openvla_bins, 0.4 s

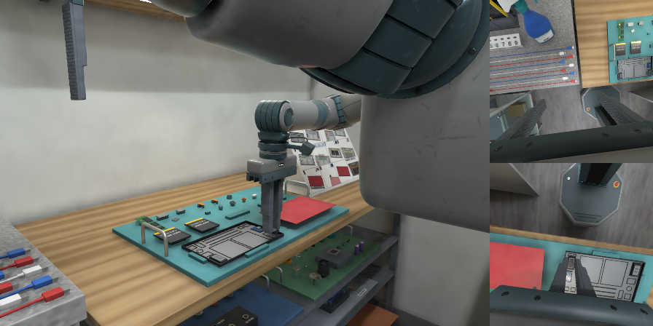R 63 149 806, -1 98 20, -68 15 -71, 18. L -270 -86 402, 0 98 20, 66 -15 74, 128. Base. Camera 345, 0 -98 -20

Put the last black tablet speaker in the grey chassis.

128 131 128 128 128 128 33 128 128 128 128 128 128 255 128 128 128
